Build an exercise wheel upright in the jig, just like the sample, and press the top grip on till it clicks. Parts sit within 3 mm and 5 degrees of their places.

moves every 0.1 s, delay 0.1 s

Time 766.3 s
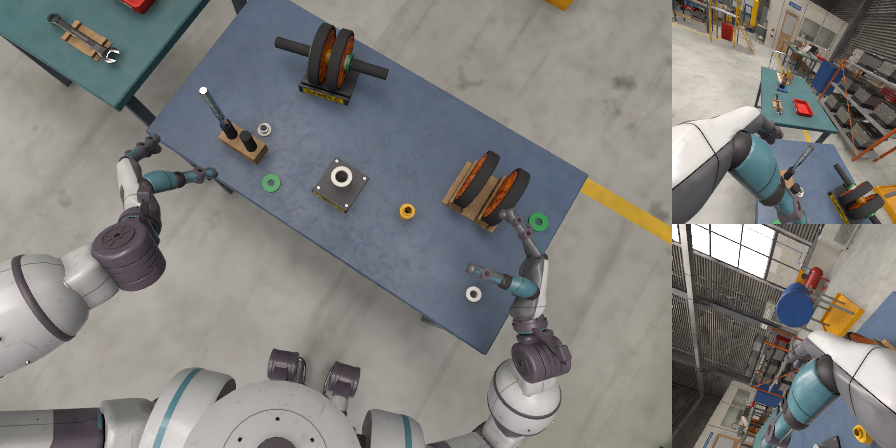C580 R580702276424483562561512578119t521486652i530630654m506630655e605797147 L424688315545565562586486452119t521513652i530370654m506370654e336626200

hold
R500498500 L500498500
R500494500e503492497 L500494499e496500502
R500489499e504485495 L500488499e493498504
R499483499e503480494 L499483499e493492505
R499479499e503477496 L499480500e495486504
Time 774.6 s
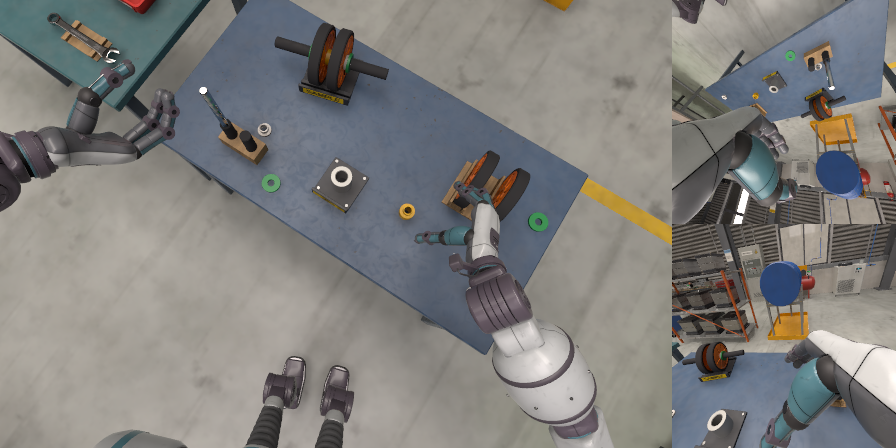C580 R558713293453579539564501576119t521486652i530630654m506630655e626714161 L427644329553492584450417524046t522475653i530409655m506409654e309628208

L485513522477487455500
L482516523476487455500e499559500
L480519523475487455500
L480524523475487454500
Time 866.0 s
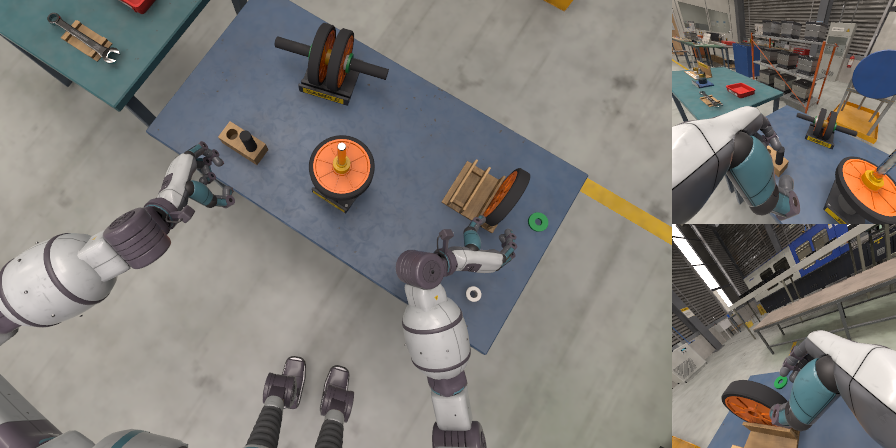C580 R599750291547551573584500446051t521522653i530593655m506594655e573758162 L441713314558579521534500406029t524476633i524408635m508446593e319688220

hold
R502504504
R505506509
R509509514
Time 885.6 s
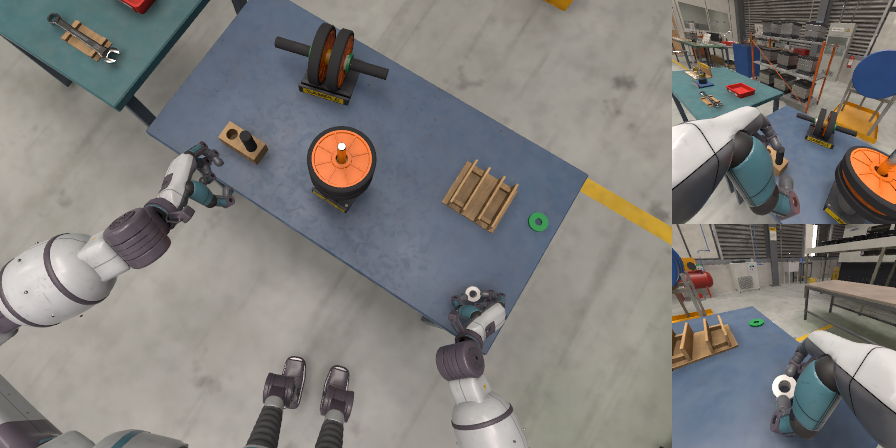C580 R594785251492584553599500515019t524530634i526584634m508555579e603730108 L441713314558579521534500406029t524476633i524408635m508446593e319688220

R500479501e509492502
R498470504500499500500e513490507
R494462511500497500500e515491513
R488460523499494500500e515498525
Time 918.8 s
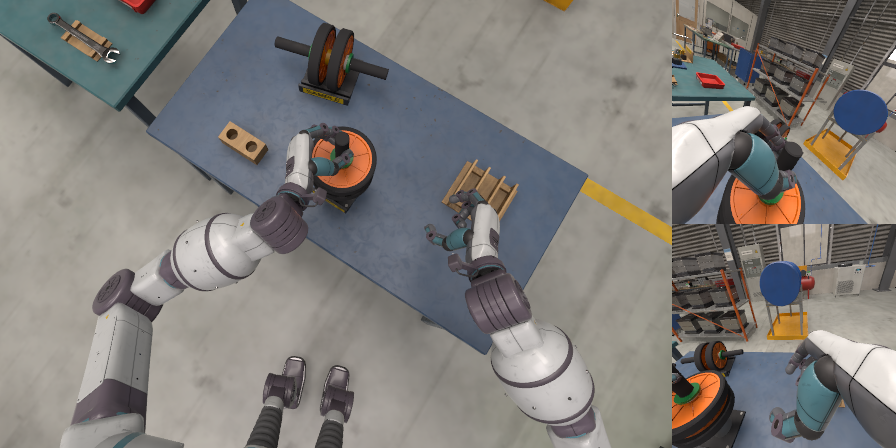C580 R558713293453579539564500577041t522516646i522600648m508555593e625715162 L504709330572557539546503411024t525463653i531419654m506419654e382734248

L502513502
R501500502 L502512502
L502508502
L502504502
L502500502e503497505
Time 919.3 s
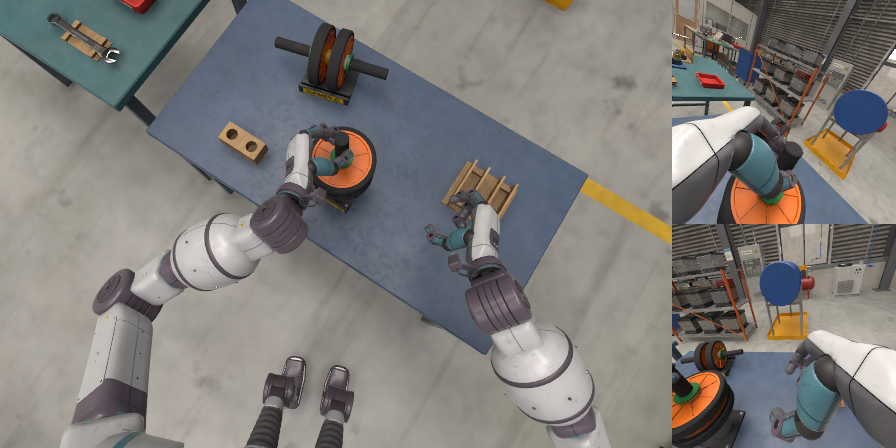C580 R558713293453579539564500577041t522516646i522600648m508555593e626715162 L504709330572558539546503411024t525463653i530419654m506419654e382734248

L502497501e502496505
L501496501
L501497500
hold
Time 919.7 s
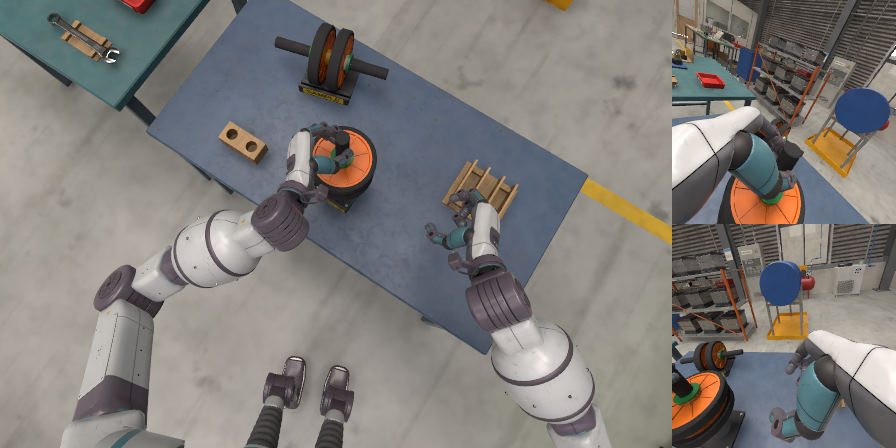C580 R558713294453579539564500577041t522516646i522600648m508555593e626715162 L504709331571559538546502411024t523464653i530419654m506419654e383733249

hold
L500499500t502478493i500514496m500508497
L500500500t501493498i500505499m500503499
Lt500501500i500499500m501500500
L499500499m500499500
Li500499500m500499500
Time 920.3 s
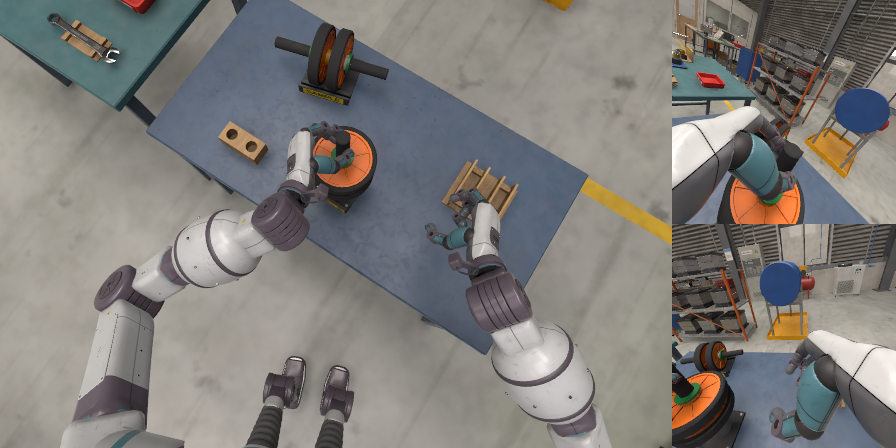C580 R558712294453579539564500577041t522516646i522600648m508555593e626715162 L505709331571559538546502411027t523465653i530419655m506418654e383733249

Lt501500500i500499500m500499500
Lt501502500i500497500m500497500
L499501499t500507500i500493500m500493500
L494499497t499511500i500490500m500490500
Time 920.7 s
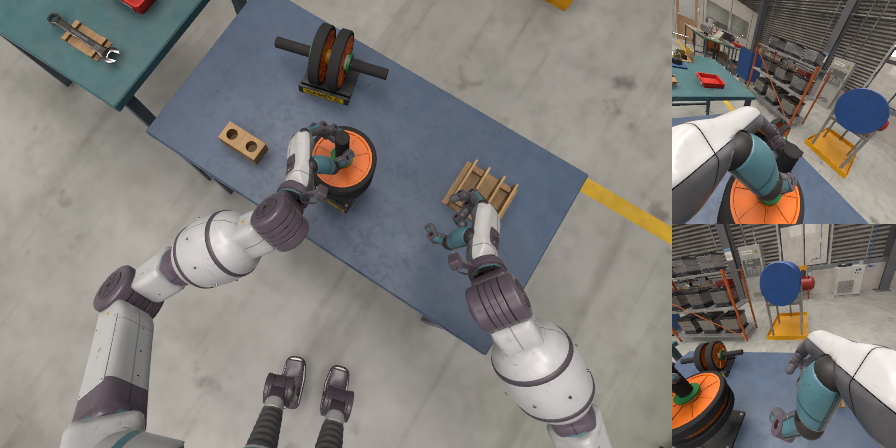C580 R558713293453579539564500577041t522516646i522600648m508555593e626715162 L504708331572558538546502411031t523467653i530416655m506415655e383733249

L487496493t499510500i500491500m500491500
L477493488t499506500i500495500m500495500
L470491484e470493490
L463490481e462489487
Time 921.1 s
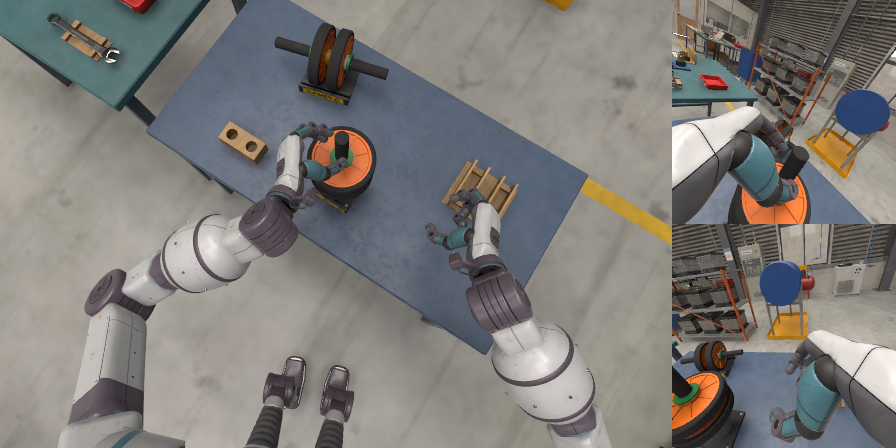C580 R558713294453579539564500577041t522516646i522600648m508555593e626715162 L498706327571558539546502411052t522478653i530406655m506406655e378732247

L460488479e458486484
L460489479e459486482
L464490481e463486482
L474493486499500500500e472488486
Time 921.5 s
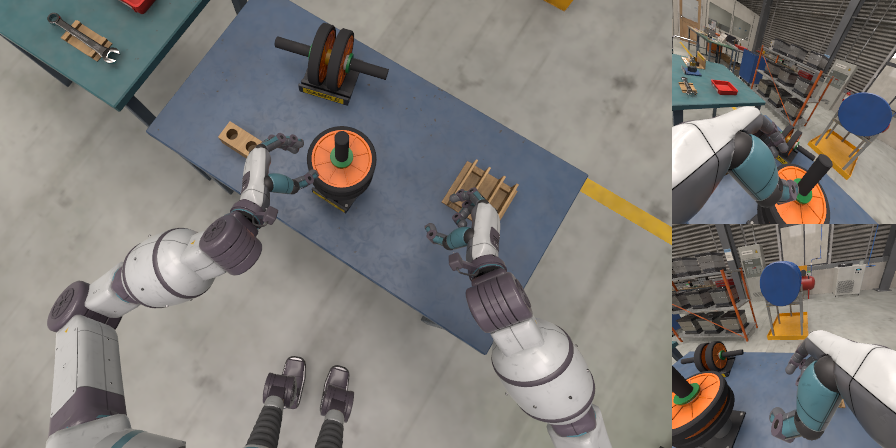C580 R558713293453579539564500577041t522516646i522600648m508555593e626715162 L482702319571558539546502411052t522478653i530406655m506406655e362728241

L483494491
L492499496
hold
hold
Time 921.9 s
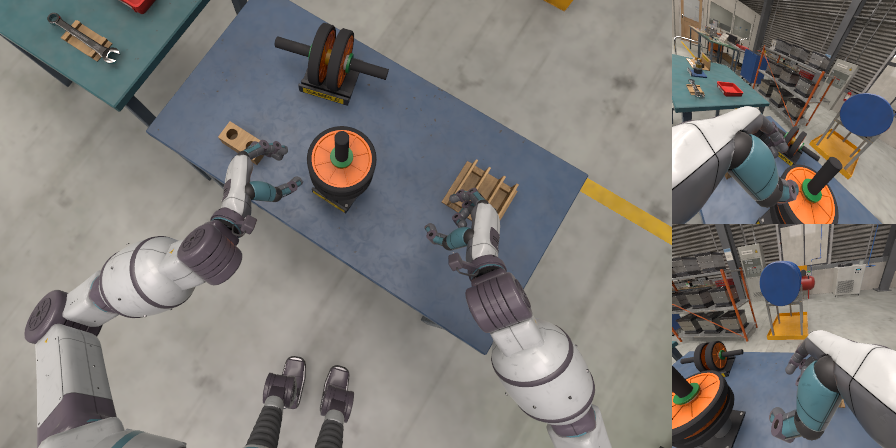C580 R558713293453579539564500577041t522516646i522600648m508555593e626715162 L476700315571558538546502411052t522478653i530406655m506406655e353724236

hold
hold
hold
hold
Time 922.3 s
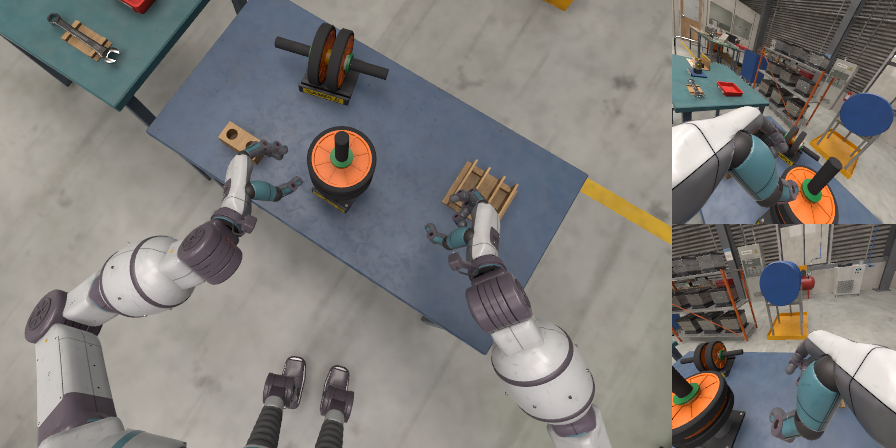C580 R558713293453579539564500577041t522516646i522600648m508555593e626715162 L476700315571559538546502411052t522478653i530406655m506406655e353724236

hold
hold
hold
hold
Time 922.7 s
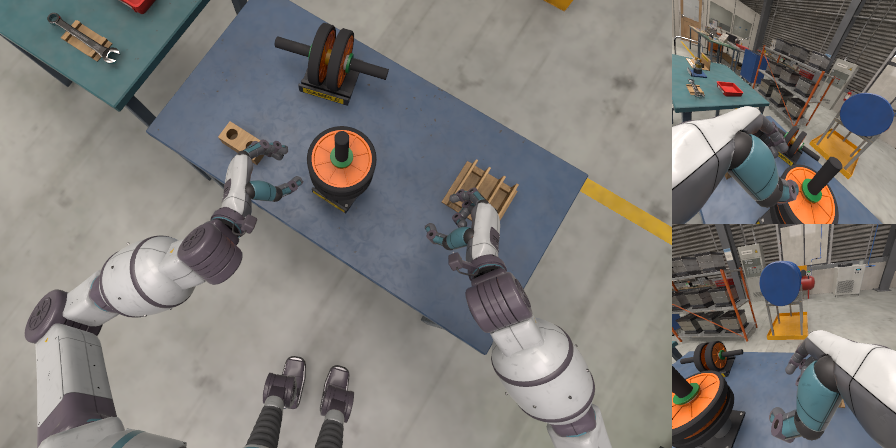C580 R558713293453579539564500577041t522516646i522600648m508555593e626715162 L476700315571559538546502411052t522478653i530406655m506406655e353724236

done
